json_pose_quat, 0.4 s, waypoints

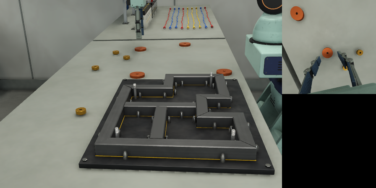R 532 -381 936, -1 1 -100, 1 100 1, 70. Base. Camera 328 1170 1251, 13 -92 -37, -99 -12 -5
{"arm": {"position": [0.532, -0.381, 0.936], "rotation": [0.005, -0.003, -1.000, -0.005], "gripper": 0.070}, "base": [0.000, 0.000, 0.000]}

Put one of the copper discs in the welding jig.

{"arm": {"position": [0.534, -0.389, 0.923], "rotation": [0.000, -0.003, -1.000, 0.000]}}
